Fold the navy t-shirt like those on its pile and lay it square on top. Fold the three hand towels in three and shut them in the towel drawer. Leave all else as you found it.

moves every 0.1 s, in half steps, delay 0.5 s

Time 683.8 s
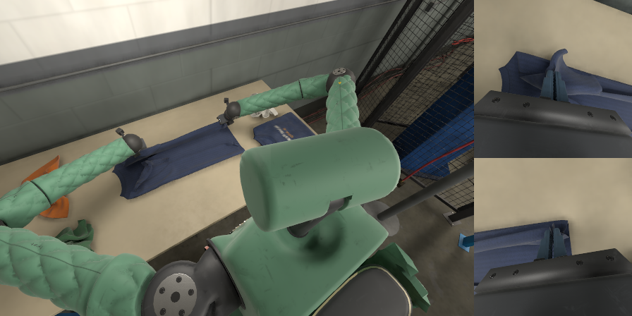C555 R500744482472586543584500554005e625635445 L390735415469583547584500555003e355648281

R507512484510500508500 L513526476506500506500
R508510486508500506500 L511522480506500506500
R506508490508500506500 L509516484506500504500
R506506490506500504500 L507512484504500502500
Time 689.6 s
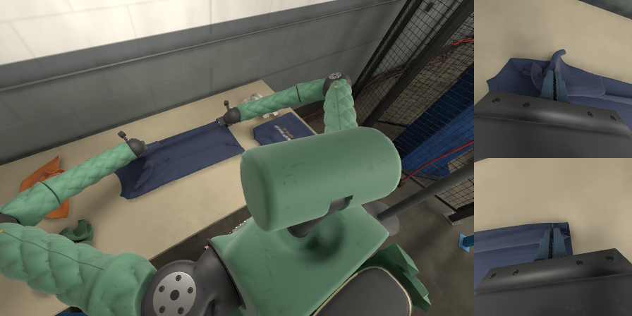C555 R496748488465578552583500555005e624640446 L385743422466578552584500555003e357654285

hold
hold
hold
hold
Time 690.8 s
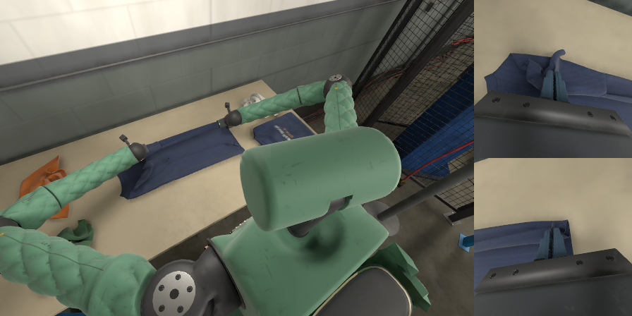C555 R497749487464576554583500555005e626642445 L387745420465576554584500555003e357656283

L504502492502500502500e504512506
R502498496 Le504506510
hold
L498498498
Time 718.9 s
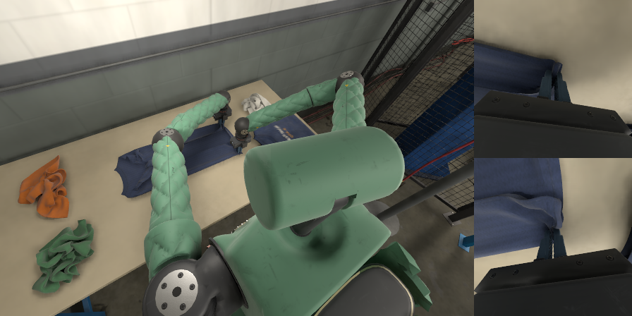C555 R526756438500600501586499550005e634635443 L498756488499600500587500549008e450666375

R467464477 L467464479502500496500
R465460475502500496500 L465460477502500496500
R461456475502500496500 L459454475504500494500e455486486
R455452474502502494500 L457450473504500494500
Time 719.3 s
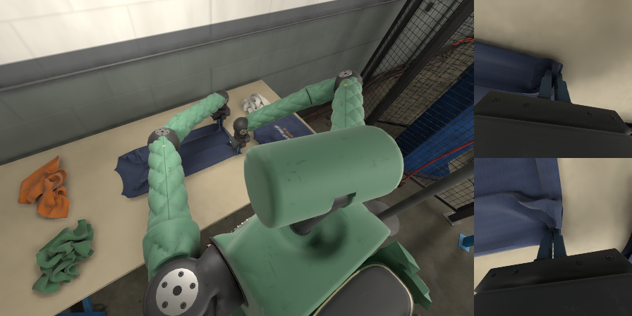C555 R524755437500600501586499550005e632635443 L496755487500600500587500550007e446665374

R453450472502502494500 L455448472502500494500
R453448470502500494500e440476514 L455446470502500494500
R455446470504500494500e436472512 L453444472504500494500
R453440472504500494500 L451440470504500492500e451482476
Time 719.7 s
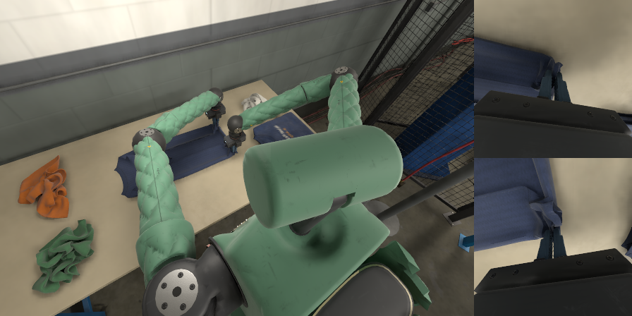C555 R517747433503600502586496550005e626632445 L489747483503600502587496549007e434662370

R453442472504500494500 L453440470504500492500
R453440472504500492500 L453438472504500494500
R453440470504500492500 L453442470502500494500
R451438470504500494500 L451438472504500492500
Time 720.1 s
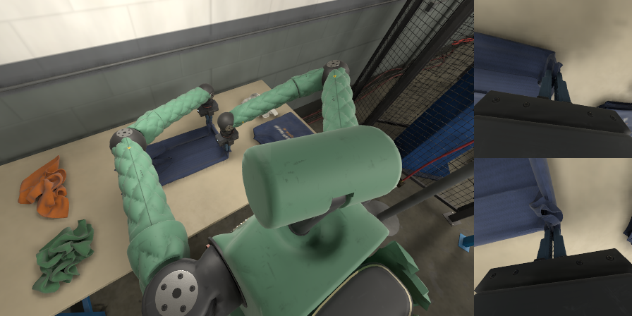C555 R508738428507600503587492549005e616628448 L481738478507600504587492549007e419657364

R451442470504500494500 L451442470504500492500
R451446470504500492500 L451442470504500492500e463486471
R451446470504500492500 L451446470504500492500
R451448468504500492500 L451448470504500492500
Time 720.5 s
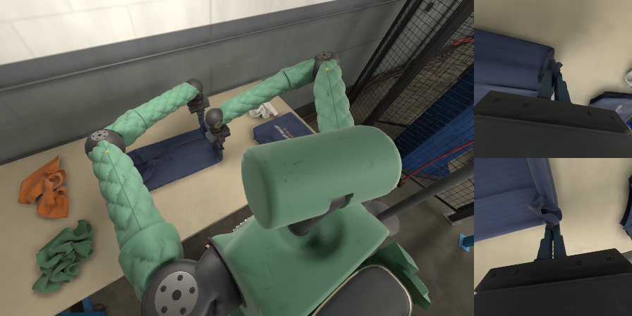C555 R497724422513599507586486549005e603620450 L469724471512599507586486549007e405651356

R449454468506500492500 L451454468504500492500
R447456470506500492500e416474489 L449454470506500492500
R449458468506500490500 L447458468506500490500
R449460468508500490500 L447460468506500488500e467504459
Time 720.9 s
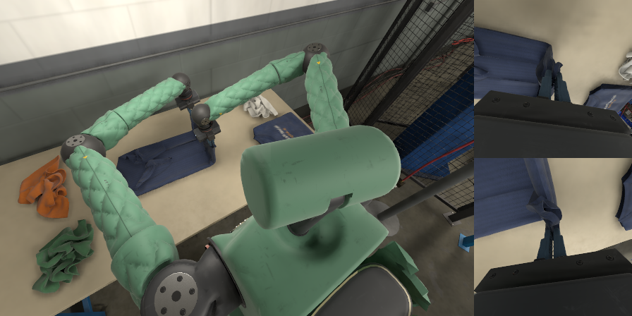C555 R488714417517598509585481549005e589613450 L460714466517598510585480549007e394647347

R449464468508500490500 L449464468506500488500e469506459
R449472468506500490500 L449472468506500490500e471514457
R449486470506500490500 L451488468506500490500e475522461
R451502470506500490500 L451502472506500490500e477524459
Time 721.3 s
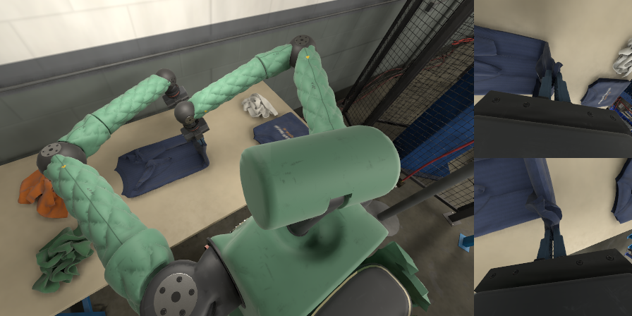C555 R476703410524596513584473548005e574607448 L448703459524596514584473548007e384645337

R455524470504500492500 L453522472504500492500
R457540473504500494500 L455538472504500494500
R457552475504498494500 L459550475504500492500
R457558473504498494500 L457558473504500492500
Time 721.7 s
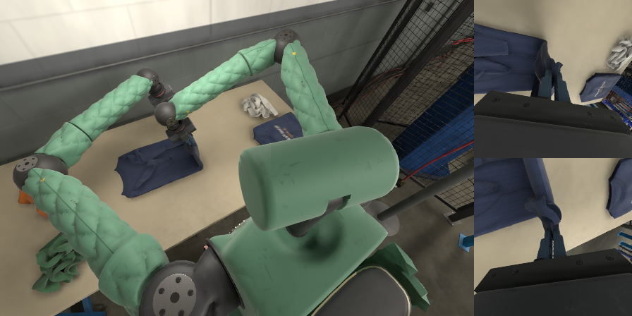C555 R464697404531593517581464546004e557601444 L436697453531593518581464546007e375645326

R459558471504500494500 L459558473504500494500
R459556473506500494500 L457556473504500494500e495542472
R457552473504500496500 L459554473504500494500e495534474
R457550473504500496500 L457550473504500496500e497536474
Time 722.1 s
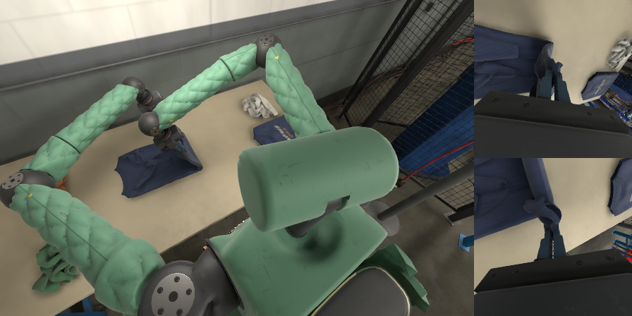C555 R454703398537591520579458545004e540604440 L426703447537591521579458545007e369649316

R457550473504500496500 L459550473504500496500e499540476
R457548473504500496500 L457548473504498496500
R461546475 L459546475502498496500
R465540477502500498500 L463540479502500496500
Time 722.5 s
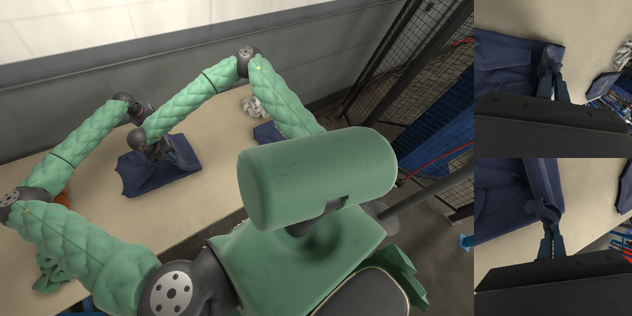C555 R444716392542588523576452544004e524613434 L416716442542588523576452544007e366658306

R471536481502500498500 L473534483502502496500
R475530483502500498500 L475530483502500498500
R482524487502498498500 L479522485502500498500
R486516490e469522477 L486516488
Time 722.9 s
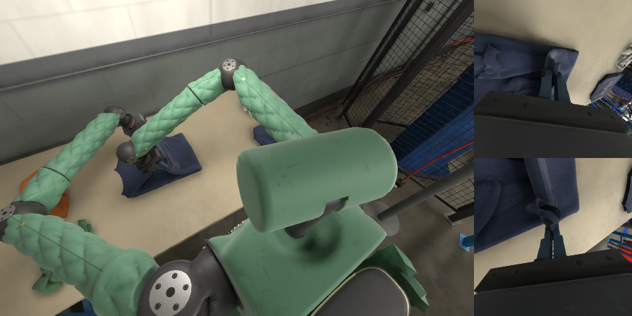C555 R434727386545586525574448543004e510621427 L406727436545586526574449543007e363664298

R492510492 L492510492
R496506496 L496506496
R500502498500500500500
hold
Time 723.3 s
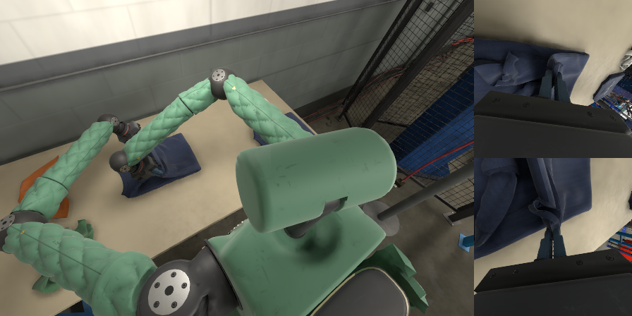C555 R428735383547584526573446542004e502628422 L399735432547584526573446542007e363669293

R502496498
hold
hold
hold
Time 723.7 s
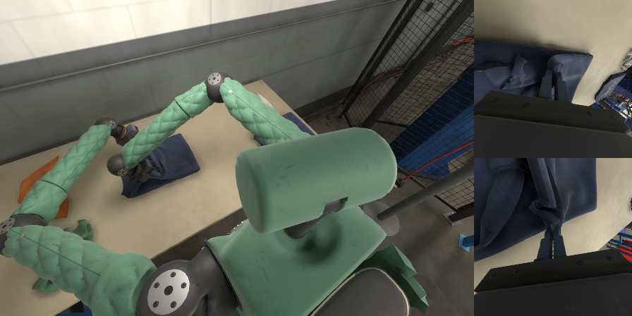C555 R426738382547584527573446542004e499630419 L397738431548584526573446542007e363671291

R504498500 L504496500
L506496502
R504496500
R504496500
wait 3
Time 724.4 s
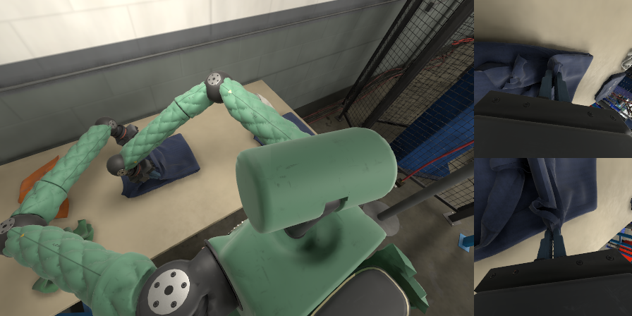C555 R425738382547584527573446542004e498630419 L397738431547584526573446542007e363671291

R498494496 L498494496502500498500
R492490492502500498500 L492490492
R482488487 L480486487502498496500e500502498
R473486483504502496500 L473484483504500496500
R467488479504502494500 L463486477504500494500
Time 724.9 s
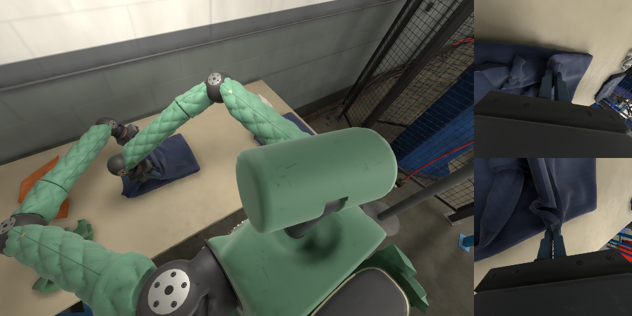C555 R426738382547584527573446542004e499630419 L398738431547584526573446542007e363671292

R463492475504500492500 L459492473504500492500
R463498477506500492500 L459498475506500492500
R463506477506500494500 L463506477506500494500
R463518477506498494500 L463518477504500494500
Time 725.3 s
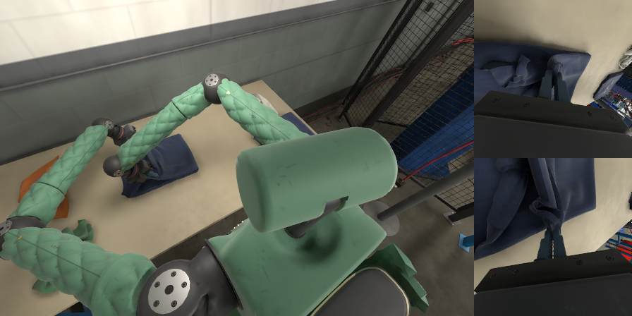C555 R423736380548583528572445542004e496630417 L395736430549583527572444541007e362670289

R465530479504498494500 L467530479504500492500e508524498
R471538481504500494500 L469538481504500494500
R477536485504500496500 L473536485504500496500
R486528488502500498500 L484528489502500496500
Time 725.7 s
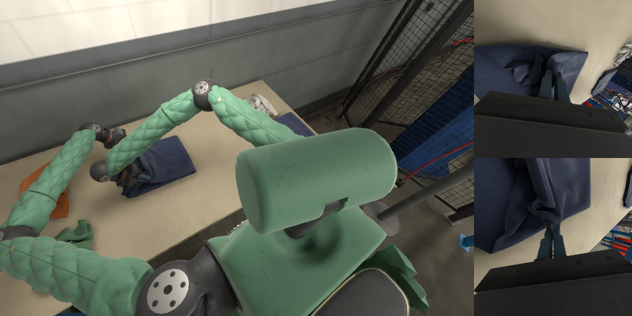C555 R415735376553579530569439539004e488632408 L387735425553579530569439539007e361672283

R492516492502500498500 L492518492
R498506498
hold
hold
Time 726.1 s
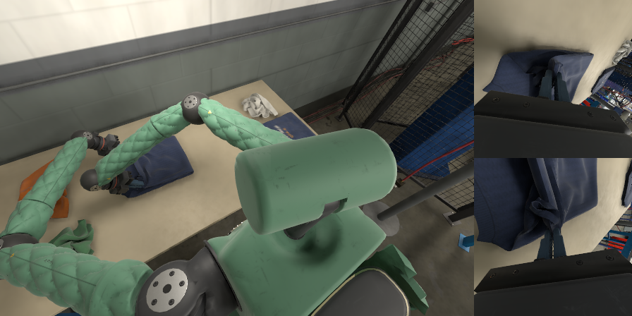C555 R407743371557575533565434537004e479639398 L378743420557575533565434537007e361675279

hold
hold
R502498498502500498500 L500496498504500494500
R500496496502500496500 L496496496510500488500
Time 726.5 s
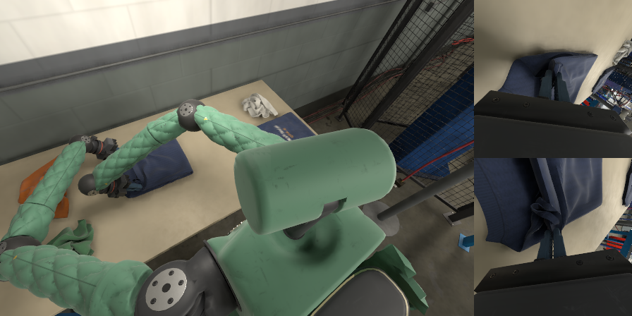C555 R404746370558574533564433537004e476644393 L376746419559574533564433537007e361678278

R496496494504500494500 L494496494513498480500
R494496496504500492500 L494494494515500475500
R496496496504500492500 L496494494513500480500
R498496496504500496500 L498494496510500486500
L500494498506500490500
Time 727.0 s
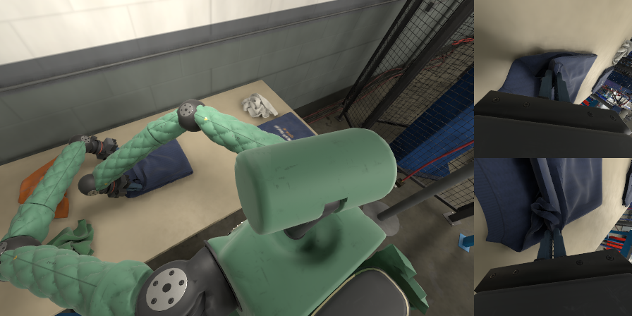C555 R404747370559574534564432536004e476644393 L376746419560573534563431536007e362678277

hold
hold
hold
hold
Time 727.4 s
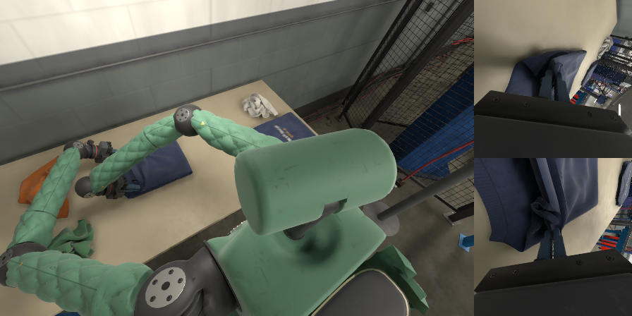C555 R403746369563569535560428535004e473646388 L374746418570560540552420529007e364685275

R502496500500500500524 L502496500500500502521
hold
L504496500500500500500
hold
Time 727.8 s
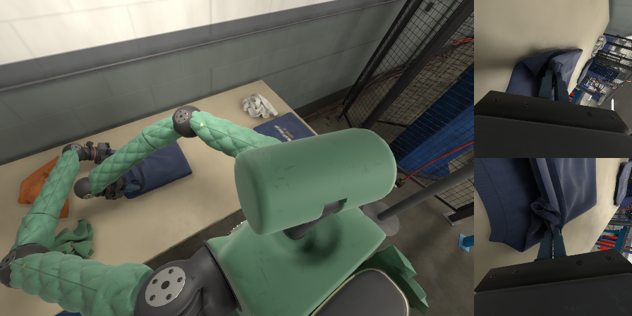C555 R403746369563569536560427534004e472646387 L373746418572555542548417527007e364687274

hold
hold
hold
hold
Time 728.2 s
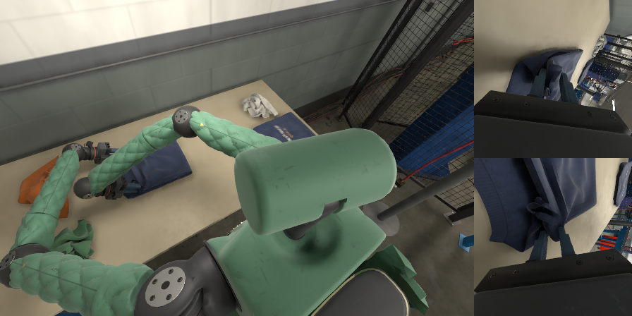C555 R402746369563569536560427534028e472646387 L373746418572556542549417527028e364687274

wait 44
R502498498 L500496498
R500496496 L498494496498500502500
R496494494498498502500 L494494492e501494516
R492492490496498506500 L490490490498500504500e500494514
R488488488496500508500 L484488489498500504500e500494512
R486484488496500508500 L482486487496500506500
R490480490494500510500 L479480485496500506500
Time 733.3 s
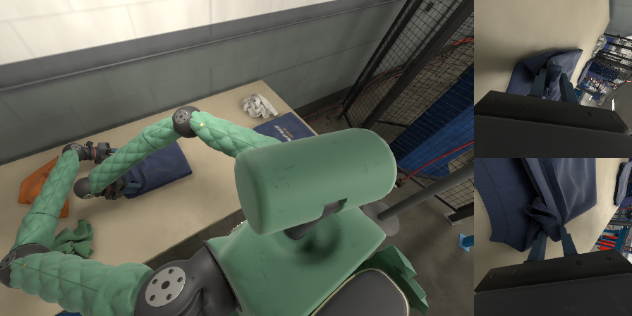C555 R402746369563569536560427534028e472646387 L373746418572556541548417527028e364687274

R494474494492500512504 L479472485494500508505
R502464498492500514500 L481468483492500514500
R508456500491500516509 L483462483489500518510
R514446502489500518500 L487452482487500522500
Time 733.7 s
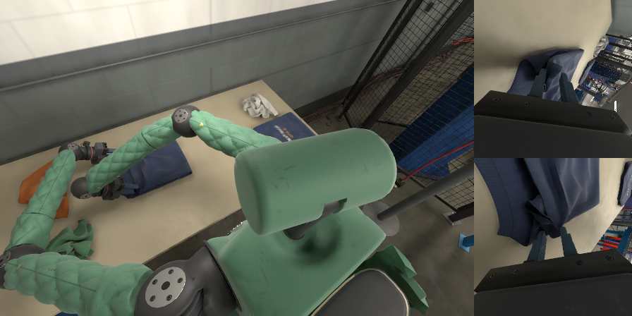C555 R399745367560572535562430536028e472645387 L370745416571558541550419529028e363684273

R518444501489502520503 L491448482487500522503
R522448505489502520500 L497450482487500522500
R526458507489500518500 L503454484487500522500
R532464509489500516500 L510460486487500524500e490460512
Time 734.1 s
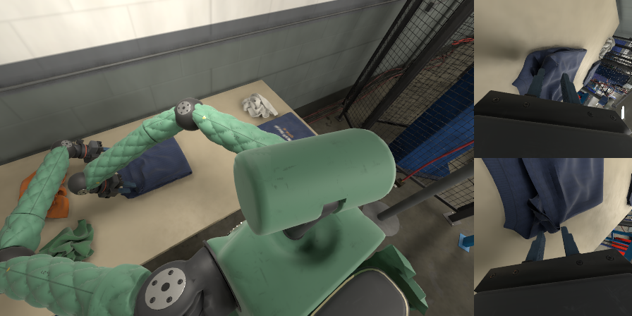C555 R398739366553579531568438540037e474640391 L365740412565566538557424532038e360679271

R538468513489500516503e548482550 L515460483487500524503e490458512
R549468520491500516500 L523462479487502524500
R557468524491500516500 L527462475487502522500
R565472528489502516500 L531466471485500523500
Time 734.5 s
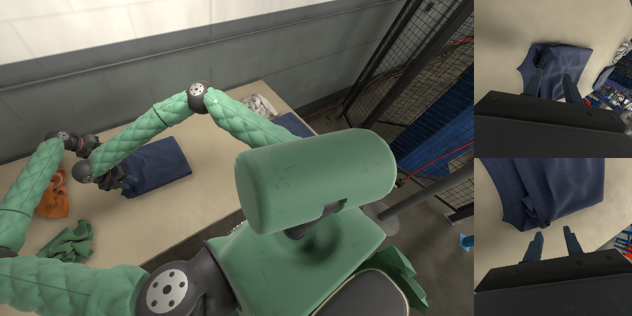C555 R402729367541588524576453544040e484631404 L364730409554579531568438539041e357669268

R571474534489502516503 L537464469485500523503
R579476539491500516500 L543468467487500524500
R583478539491500516500 L547470466487500524500
R592482543491500516500 L553470464487500522500
